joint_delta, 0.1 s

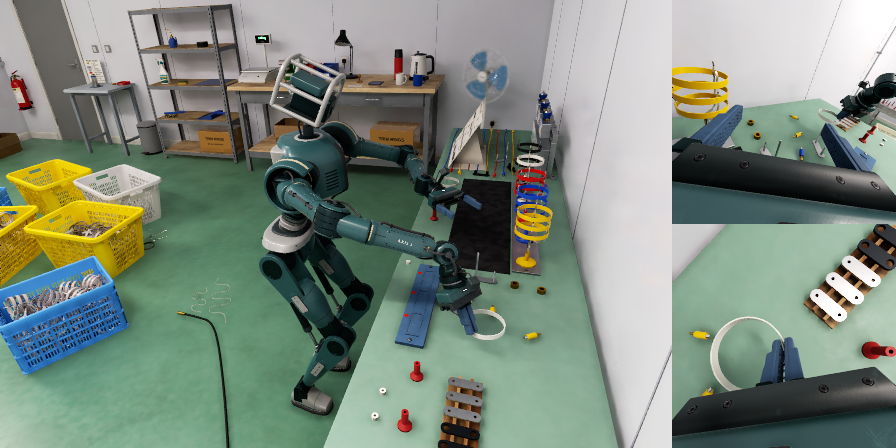R joints 99 47 -119 65 79 -55 60, 642 -455 93, 41 -29 -87, -56 -83 1, 4. L joints 68 35 -82 106 -8 -31 81, 576 -21 214, 76 -64 -9, -64 -77 1, 110. Torso joints 362. Base. Camera 651 -1379 887, -32 82 -47, 94 34 -6

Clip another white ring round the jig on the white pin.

R560494501557507438523496 L501500500500501500500500 B500500500
